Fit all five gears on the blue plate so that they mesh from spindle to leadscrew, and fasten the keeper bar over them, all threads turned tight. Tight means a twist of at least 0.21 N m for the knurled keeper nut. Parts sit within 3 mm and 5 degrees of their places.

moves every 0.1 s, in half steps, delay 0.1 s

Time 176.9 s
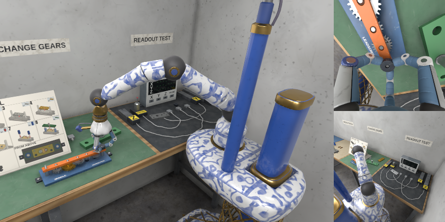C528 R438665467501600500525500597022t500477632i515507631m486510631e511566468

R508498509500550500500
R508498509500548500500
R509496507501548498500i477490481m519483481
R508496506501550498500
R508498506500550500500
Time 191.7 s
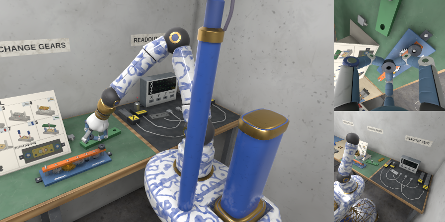C528 R425651464457589515556540427023t500479631i517509632m483510631e512540465

R484498485504482488500
R465498470506474482500
R444498451509462476500
R428500436509452472500
R415500423509442466500
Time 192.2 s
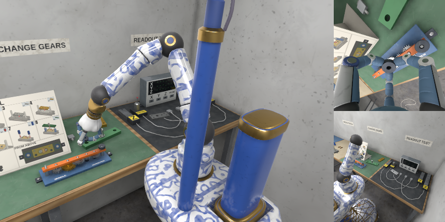C528 R419650458465593511574534442023t500479631i517509632m483510631e505546471

R410500417506436464500
R413500419502436466500
R422498428499440472500
R438498443499452479500
R454498459498466486500
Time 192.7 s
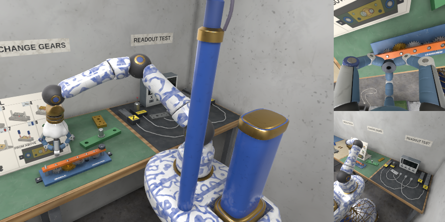C528 R398651438492600503599508492023t500479631i517509632m483510631e475568468

R470498474497478490500
R481498485499486494500
R489500494
hold
R500498500499500502500
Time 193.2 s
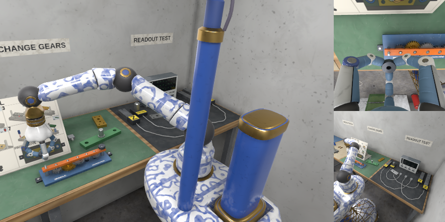C528 R391651431501600501599499512023t500479631i517509632m483510631e465577459

hold
hold
R502500501
hold
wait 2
R501520498t500507496i489493492
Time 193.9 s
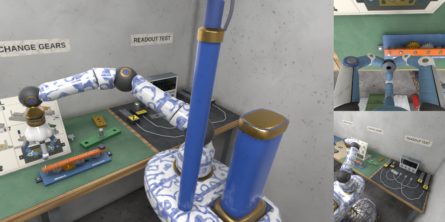C528 R391651431501600500599499512023t500479631i517509632m483510631e466577459

R501540498
R501544498
R501536498e494522508
R502530501
R502526501
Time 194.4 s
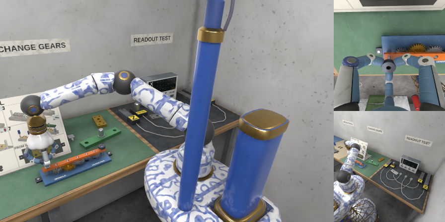C528 R391661430501600500599499512023t500479631i517509631m483509631e464581460

R500520500
R500518500
R499512502
hold
hold
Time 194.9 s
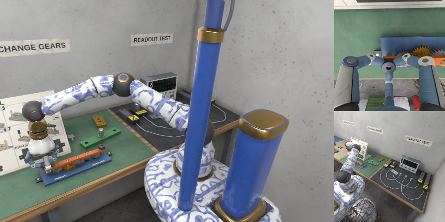C528 R391665430501600500599499512023t500479631i516509631m483509631e464584461

R499500502500544500500
R499500502500586500500
R499500502500606500500
R499500502500610500500
R498500503500612500500e500488487
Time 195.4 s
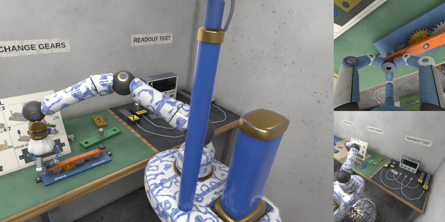C528 R391665430500600500590500455023t500479631i517509631m483510631e464581459

R499500504500610500500
R499500504500610500500
R499500504500610500500
R499500504500610500500
R499500504498610499500
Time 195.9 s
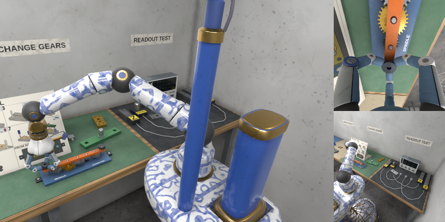C528 R391665430500600501513501401023t500480631i517509631m483510631e464577455

R499498504498610499500e500490487
R500500503500610500500t500507497i488493493m510492492
R502500504500610500500
R502498504500610500500
R502498504500610500500
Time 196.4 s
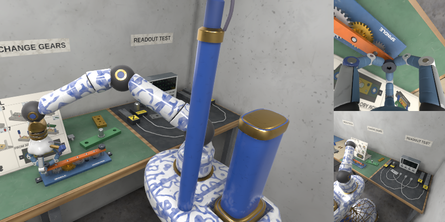C528 R391665430501600500425501434023t500480631i517509631m483510631e464573450

R502500504500610500500
R500498503500610500500
R500498503500610500500e501490483
R503498502500610500500
R503498502499610502500
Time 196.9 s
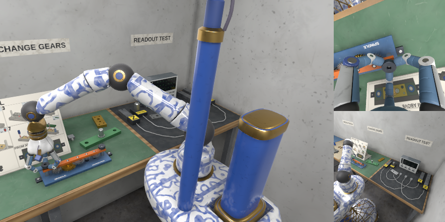C528 R391665430501600501403501526023t500479631i517509632m484510630e464570444

R502498501499610502500
R502498501500610500500
R502498501500610500500
R502498501500610500500
R500498500500610500500
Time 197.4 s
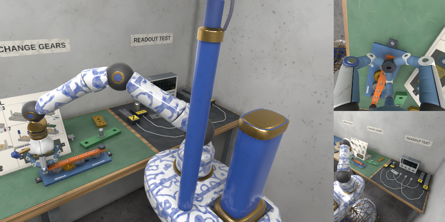C528 R391665431501600500468500595023t500479631i517508632m484510630e464568438

R500498500500608500500i487495492m509492493
R500498500502608501500
R500498500500608500500e500498480
R500498500500608500500
R498498499500608500500
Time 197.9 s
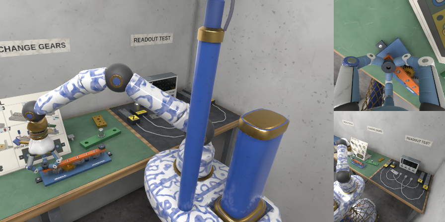C528 R391665431501600500561499579023t500479632i516509631m482509631e464566432

R498498499500608500500i489493493m511493493
R498498499500600500500
R498498499500564500500
hold
R498498499500504500500
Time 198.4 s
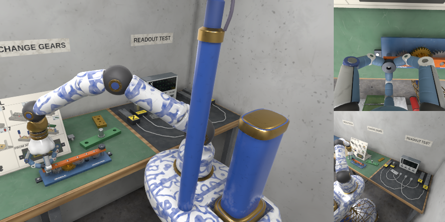C528 R391665431501600500599499514023t500479631i516509632m482509631e464566426

hold
hold
Rt500506497i492494495m509494495
R498498499500490500500t500502499i497498498m503498498e497504488
R498498499500454500500t500499500i500501500m499500500e499502492
R498498499500414500500i501500500
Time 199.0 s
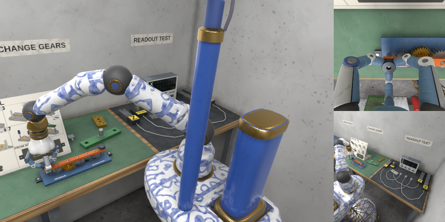C528 R391665431501600500599499515024t500479632i516510632m482509631e464566425

R500498500500392500500t500498500i501500500m499501500
R500500500500388500500t500497500i502500500m499501500
R500500500500388500500t500494500i506502499m496503499
R500500500500388500500i507502499m495504500
R500500500500390500500t500497501i505502500m497503501
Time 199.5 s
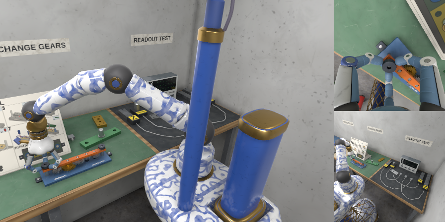C528 R391665430501600500550499586031t500475632i519512632m479511632e464566429

R500500500500390500500
R502498501500390500500
R502498501500390500500
R500500500500390500500
R500500500500390500500
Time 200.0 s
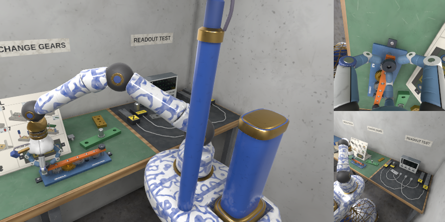C528 R391665430501600500454500589039t500472633i524514632m476514633e464567435

R500500500500390500500
R502500501500388500500e500510533
R500500500500390500500
R500498500500390500500
R501498498500390500500
